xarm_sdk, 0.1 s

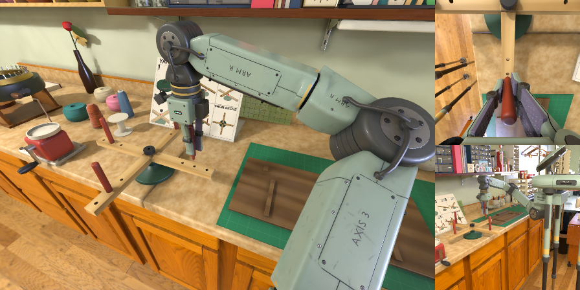R 570 242 147, 0 0 -100, 100 1 0, 13. Base. Camera 236 33 446, 74 30 -61, 38 -93 0
arm.set_servo_cartesian([569.8, 242.1, 146.6, -179.9, -0.1, 90.5])
arm.set_gripper_position(95)
base.move(0.0, 0.0, 0.0)

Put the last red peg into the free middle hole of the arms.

arm.set_servo_cartesian([569.8, 242.1, 144.6, -179.9, 0.0, 90.5])
arm.set_gripper_position(57)
